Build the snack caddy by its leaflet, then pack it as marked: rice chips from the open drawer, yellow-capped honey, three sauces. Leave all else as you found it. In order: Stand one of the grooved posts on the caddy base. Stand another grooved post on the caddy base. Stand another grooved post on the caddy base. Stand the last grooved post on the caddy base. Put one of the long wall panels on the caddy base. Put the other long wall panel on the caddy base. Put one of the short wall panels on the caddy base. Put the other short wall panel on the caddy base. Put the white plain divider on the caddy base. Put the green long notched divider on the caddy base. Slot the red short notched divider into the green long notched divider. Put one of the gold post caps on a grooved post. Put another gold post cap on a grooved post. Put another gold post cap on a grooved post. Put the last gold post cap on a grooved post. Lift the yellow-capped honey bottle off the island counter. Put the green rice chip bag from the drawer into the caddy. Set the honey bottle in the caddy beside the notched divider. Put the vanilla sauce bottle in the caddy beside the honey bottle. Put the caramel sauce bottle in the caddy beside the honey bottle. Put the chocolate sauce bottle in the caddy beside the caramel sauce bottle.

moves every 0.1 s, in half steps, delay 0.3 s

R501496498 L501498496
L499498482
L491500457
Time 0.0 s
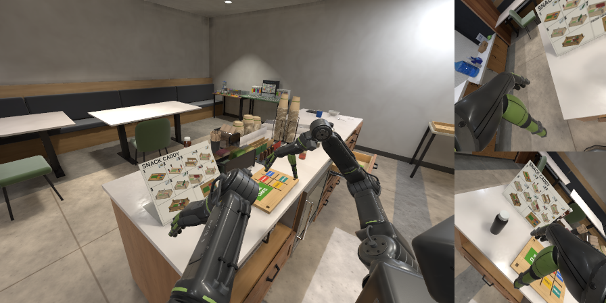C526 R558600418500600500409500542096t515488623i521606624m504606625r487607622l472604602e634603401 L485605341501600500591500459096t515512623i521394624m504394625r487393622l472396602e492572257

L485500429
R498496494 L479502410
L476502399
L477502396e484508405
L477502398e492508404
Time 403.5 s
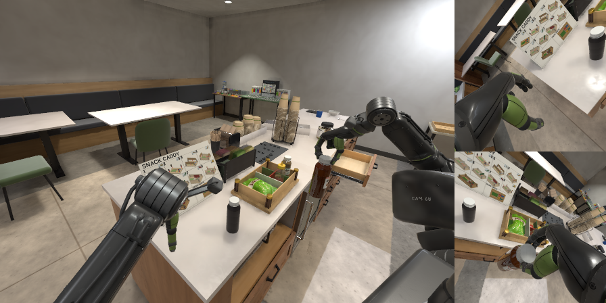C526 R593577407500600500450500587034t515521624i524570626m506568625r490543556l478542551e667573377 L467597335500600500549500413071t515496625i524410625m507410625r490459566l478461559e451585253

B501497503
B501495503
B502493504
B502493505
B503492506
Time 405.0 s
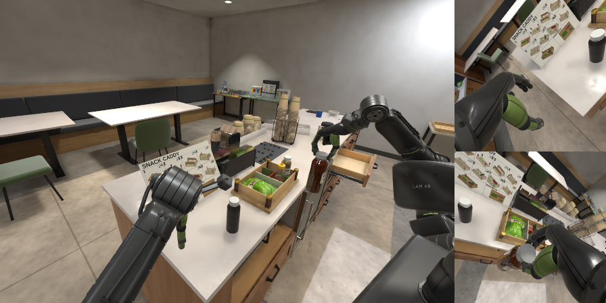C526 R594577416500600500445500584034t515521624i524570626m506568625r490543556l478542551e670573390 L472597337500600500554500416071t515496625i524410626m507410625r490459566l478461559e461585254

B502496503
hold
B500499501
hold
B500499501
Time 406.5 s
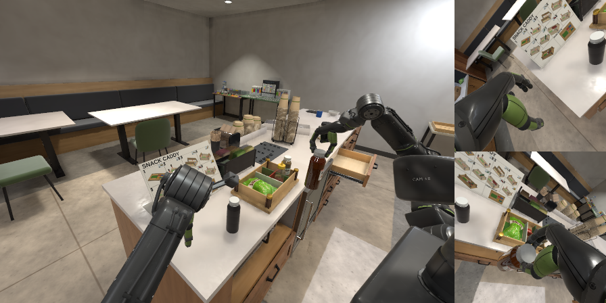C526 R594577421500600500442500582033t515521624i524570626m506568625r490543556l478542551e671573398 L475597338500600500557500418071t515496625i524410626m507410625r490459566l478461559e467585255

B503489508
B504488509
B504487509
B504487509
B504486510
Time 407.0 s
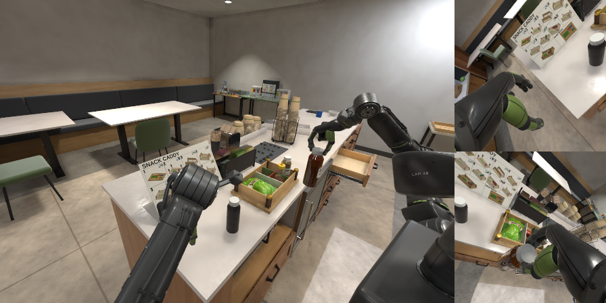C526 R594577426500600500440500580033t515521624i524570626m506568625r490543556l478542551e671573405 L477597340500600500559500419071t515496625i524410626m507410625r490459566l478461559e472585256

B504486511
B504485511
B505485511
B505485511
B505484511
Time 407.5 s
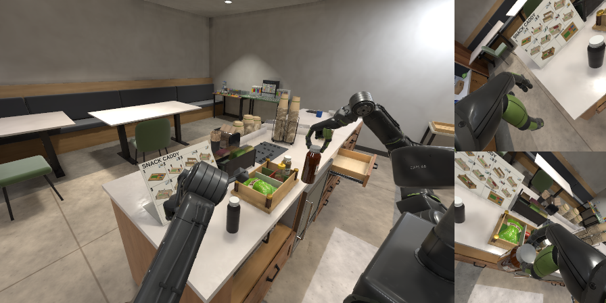C526 R594577432500600500437500578033t515521624i524570626m506568625r490543556l478542551e672573414 L480597341500600500562500422071t515496625i524410625m507410625r490459566l478461559e478585258

B505484511
B505484512
B505483512
B505483512
B505483512
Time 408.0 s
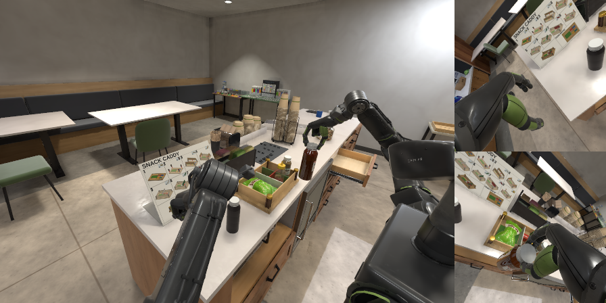C526 R593577439500600500434500575033t515521624i524570626m506568625r490543556l478542551e672573425 L484597344500600500566500425071t515496625i524410625m507410625r490459566l478461559e485585260

B505483512
B505483512
B505484512
B505484512
B505484512
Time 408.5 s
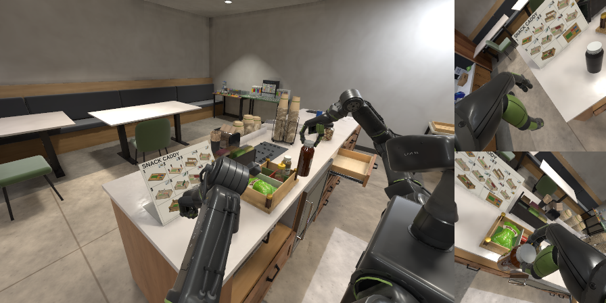C526 R592577447500600500430500572033t515521624i524570626m506568625r490543556l478542551e672573436 L488597346500600500569500428071t515496625i524410626m507410625r490459566l478461559e493585263

B505484511
B505485511
B505485511
B504485511
B504486510
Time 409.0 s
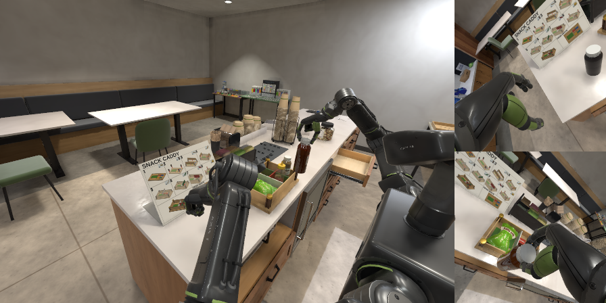C526 R591577454500600500427500569033t515521624i524570626m506568625r490543556l478542551e671573446 L491597349500600500572500431071t515496625i524410626m507410625r490459566l478461559e500585265

B504486510
B504487509
B504488509
B504488508
B503489508
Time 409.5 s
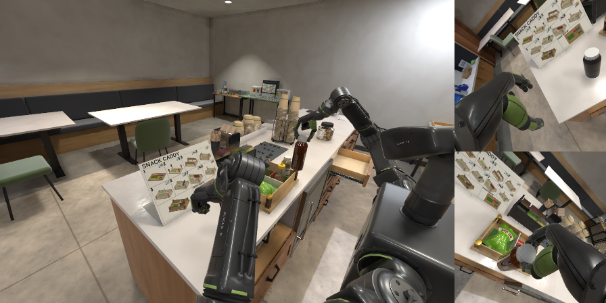C526 R590577460500600500425500566033t515521624i524570626m506568625r490543556l478542551e670573456 L494597351500600500575500434071t515496625i524410626m507410625r490459566l478461559e506585268

B503490508
B503491507
B503491506
B502492505
B502493505
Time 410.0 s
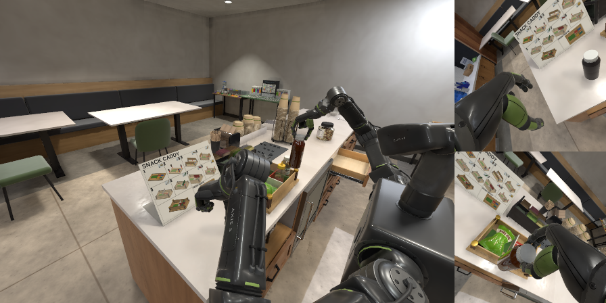C526 R589577465500600500423500563033t515521624i524570626m506568625r490543556l478542551e669573463 L496597353500600500577500436071t515496625i524410626m507410625r490459566l478461559e511585270

B502494504
B501495504
B501496503
B501497502
B501498502
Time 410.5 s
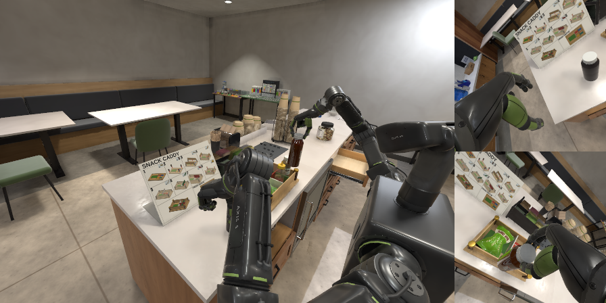C526 R588577467500600500421500562033t515521624i524570626m506568625r490543556l478542551e668573467 L497597354500600500578500437071t515496625i524410626m507410625r490459566l478461559e513585272

hold
hold
hold
hold
R479504506500494500500
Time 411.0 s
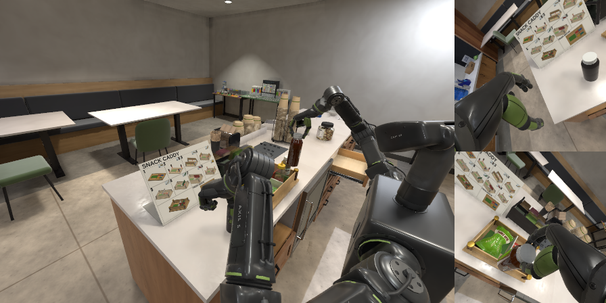C526 R587577468500600500421500562033t515521624i524570626m506568625r490543556l478542551e668573468 L498597354500600500578500438071t515496625i524410626m507410625r490459566l478461559e514585272

R453516518500488500500
R431526527500484500500
R418530533501480502500
R415534536501478502500
R420536541499476502500e447508506
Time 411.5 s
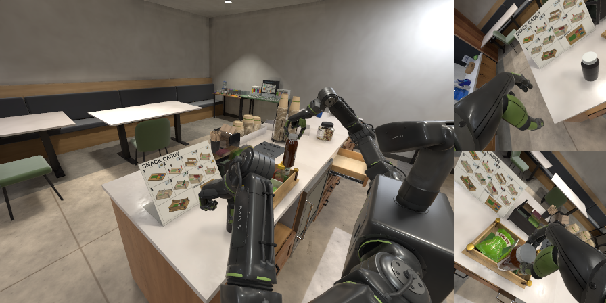C526 R578580471500600499417500555033t515521624i524570626m506568625r490543556l478542551e662573469 L498597354500600500578500438071t515496625i524410626m507410625r490459566l478461559e514585272

R445536559499474502500
R471536578501474502500
R498536590501476502500
R516534593501478504500
R522534592501480502500
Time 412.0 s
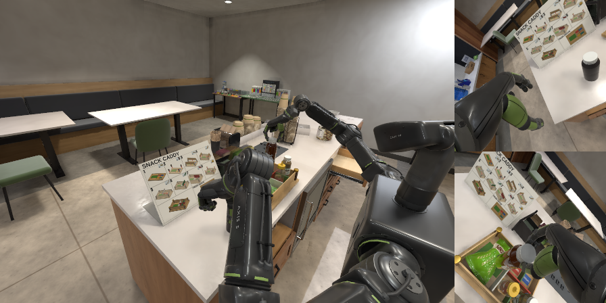C526 R560592486500600498406501535033t515521624i524570626m506568625r490543556l478542551e650578471 L497597354500600500578500438071t515496625i524410626m507410625r490459566l478461559e514585272

R518536580501480502500
R512536553501486502500
R508534527500494500500
R504524507500498500500
R502514499
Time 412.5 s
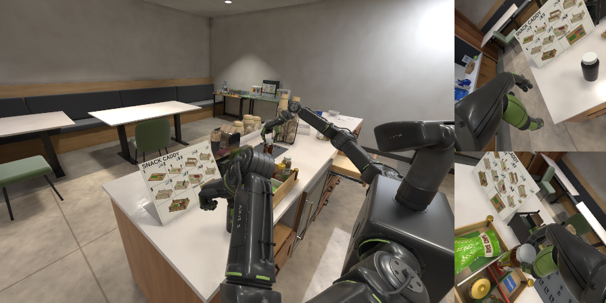C526 R564604510499600497401500517033t515521624i524570626m506568625r490543556l478542551e647584472 L498597354500600500578500438071t515496625i524410625m507410625r490459566l478461559e514585272

hold
R503498497
hold
hold
hold
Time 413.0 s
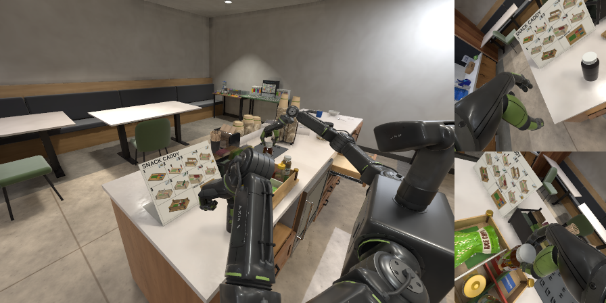C526 R564607510499600498401500516033t515521624i524570626m506568625r490543556l478542551e648586473 L498597354500600500578500438071t515496625i524410626m507410625r490459566l478461559e514585272

hold
hold
R499520496498500501500e501502502
R496546495496500499500
R499562496
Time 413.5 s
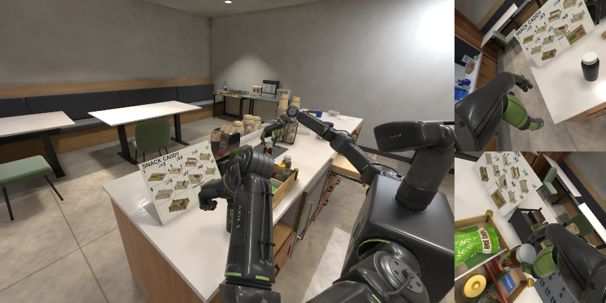C526 R564608510499600497401499516033t515521624i524570626m506568625r490543556l478542551e648587473 L498597354500600500578500438071t515496625i524410625m507410625r490459566l478461559e514585272

R501564496
R503554497
R501540498
R501524498
R501512498
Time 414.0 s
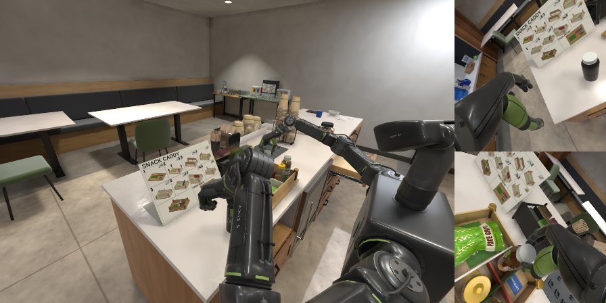C526 R564624510500600495401501516033t515521624i524570626m506568625r490543556l478542551e651593474 L497597354500600500578500438071t515496625i524410626m507410625r490459566l478461559e514585272

R501502498
hold
hold
R501502498t502527492i497483495m500490496
R501500498t500509499i499494499m500496499
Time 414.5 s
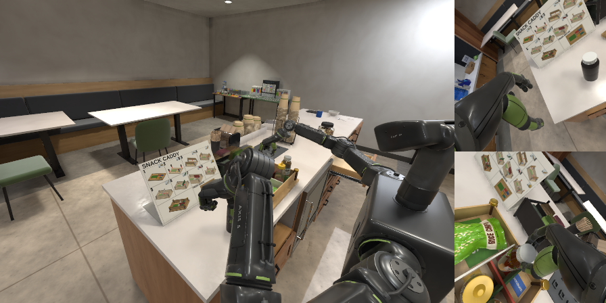C526 R564628510499600496401500516033t515521624i524570626m506568625r490543556l478542551e652595474 L498597354500600500578500438071t515496625i524410626m507410625r490459566l478461559e514585272

R502498499t500499500i500501500m500501500
Rt500497500i501503500m500503500
R502496499t500496499i500505500m500505500
R502492499t500488499i500514499m500515500r500498503l501498502
R501478498t500490500i500511500r500498506l500499503
R503464497t500494500m500509500r500499505l501498506
R503450495t500500501i500501500r500499503l500499503
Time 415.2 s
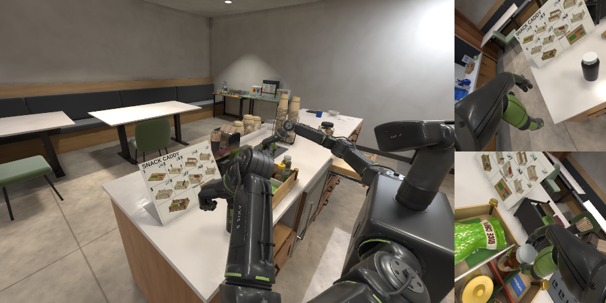C526 R563627510500600495401500516046t515515624i524577626m506574625r490542557l478542551e652594474 L497597354500600500578500438071t515496625i524410626m507410625r490459566l478461559e514585272

R498440492t500502500r500500502
R485438471500504500500r500500502l500500502e488468495
R473442445500508500500r500500502
R462464424502512499500r500500502
R454488410502514499500r500500502l500500502
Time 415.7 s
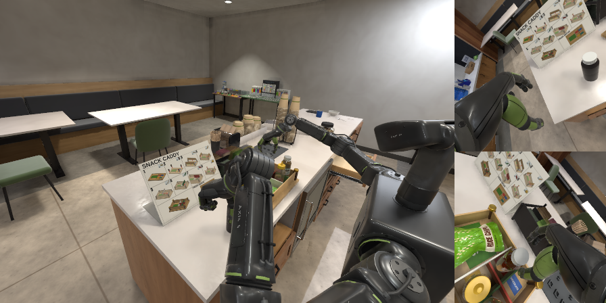C526 R562614507499600495402500517059t515510624i524584625m506584625r490541563l478540556e649589473 L498597354500600500578500438071t515496625i524410626m507410625r490459566l478461559e514585272

R451502406500514500500r500500502
R449502407500514500500
R451502408500514500500l501499501e463482495
R451502406502516499500
R451502406502516499500
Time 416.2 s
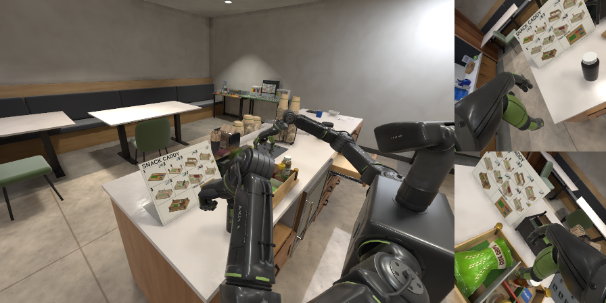C526 R549610484499600497404500530059t515510624i524584625m506584625r490541566l478540559e645586472 L497597354500600500578500438071t515496625i524410625m507410625r490459566l478461559e514585272

R453504406500514500500
R453502408500514500500
R451502408500516500500e429476473
R451502408502516499500e427474468
R451502408502514499500e421480461
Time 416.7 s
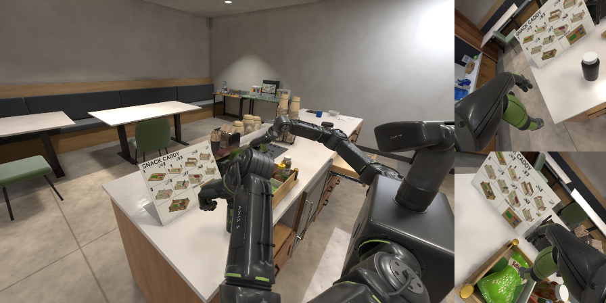C526 R537612461499600498409500541059t515510624i524584625m506584625r490541566l479539560e631581469 L497597354500600500578500438071t515496625i524410626m507410625r490459566l478461559e514585272

R451502408500514500500e422480455
R451502408500516500500
R454500410502516501500
R454502410502514501500
R454504411500514500500
